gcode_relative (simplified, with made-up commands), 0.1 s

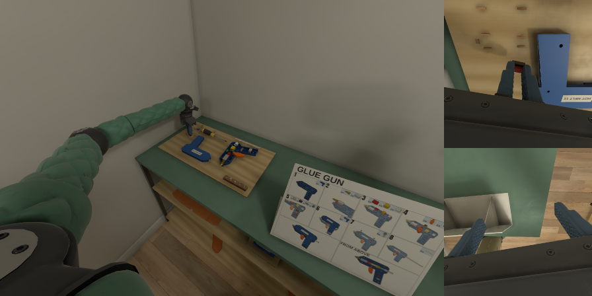R 645 -560 1168, 0 0 -100, 0 -100 0, 110. L 902 529 863, 0 0 -100, -46 -89 0, 13. Base. Head 20 40. Camera 143 28 1481, 71 26 -65, 34 -94 0

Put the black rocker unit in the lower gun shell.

T1 G91 G1 X-0.4 Y-0.1 Z0.2
T2 G91 G1 X-0.6 Y-17.8 Z2.8 A0.0 B0.0 C-3.5 S8.7
